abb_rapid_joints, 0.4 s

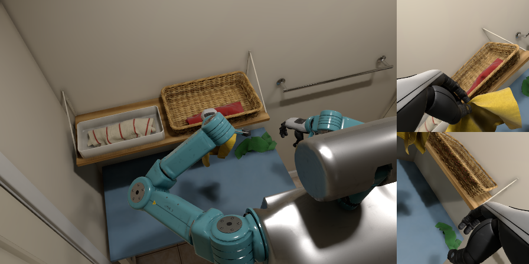R joints 40 44 -52 125 35 -80 44, 417 -153 432, 0 0 -100, 95 33 0, 44, tips 15 17 124, 21 76 125, 4 77 125. L joints 58 37 -42 134 40 -111 58, 425 166 594, 14 -1 -99, -99 4 -14, 0, tips 16 -42 122, 22 -57 124, 3 -56 124. Torso joints 601. Base. Camera -164 346 1386, 60 -14 -79, -27 -96 -3
T_ROB_R: MoveAbsJ [40.3,44.4,-51.7,125.4,35.2,-80.4,43.8], vmax, fine, tool0;
T_ROB_R: g_MoveTo 44.0;
T_ROB_R: Set_thumb [14.9,17.5,123.9];
T_ROB_R: Set_index [21.4,76.4,125.4];
T_ROB_R: Set_middle [3.9,76.6,125.4];
T_ROB_L: MoveAbsJ [58.0,36.9,-41.5,133.5,39.9,-110.7,58.3], vmax, fine, tool0;
T_ROB_L: g_MoveTo 0.0;
T_ROB_L: Set_thumb [16.1,-42.2,122.4];
T_ROB_L: Set_index [21.6,-56.7,124.4];
T_ROB_L: Set_middle [3.2,-55.6,123.8];
Set_torso [601.4];
Set_base [0.0,0.0,0.0];

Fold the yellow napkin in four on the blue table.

T_ROB_R: MoveAbsJ [40.4,44.3,-51.6,125.4,35.3,-80.5,43.8], vmax, fine, tool0;
T_ROB_R: g_MoveTo 44.1;
T_ROB_R: Set_thumb [15.0,17.3,123.9];
T_ROB_R: Set_index [21.3,76.5,125.4];
T_ROB_R: Set_middle [3.9,76.7,125.4];
T_ROB_L: MoveAbsJ [68.4,38.7,-45.6,130.8,47.2,-110.2,62.2], vmax, fine, tool0;
T_ROB_L: Set_thumb [19.6,-72.2,105.3];
T_ROB_L: Set_index [19.5,-35.0,114.0];
T_ROB_L: Set_middle [4.5,-46.4,119.0];
Set_base [-0.1,0.0,0.0];
